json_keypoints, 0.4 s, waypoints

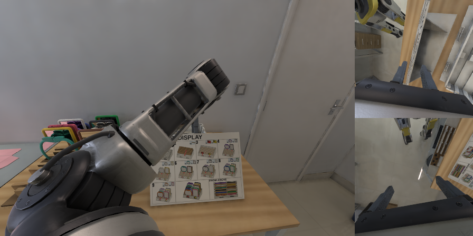R 323 -110 404, 0 0 -100, 0 100 0, 110. L 432 418 276, -26 -43 -86, 44 74 -50, 36. Base. Head 55 25. Camera 93 75 562, 52 74 -42, 82 -57 0
{"right": {"points": [323.2, -110.1, 524.2, 323.3, -174.8, 404.0, 323.3, -44.8, 404.4]}, "left": {"points": [463.3, 469.4, 380.0, 444.4, 438.4, 262.2, 419.7, 397.1, 290.2]}, "base": [0.0, 0.0, 0.000], "head": [0.961, 0.436]}

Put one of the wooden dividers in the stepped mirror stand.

{"right": {"points": [323.4, -110.0, 524.1, 323.4, -174.7, 404.0, 323.4, -44.7, 404.2]}, "left": {"points": [452.6, 452.0, 345.2, 433.9, 421.3, 227.3, 409.1, 379.9, 255.2]}}
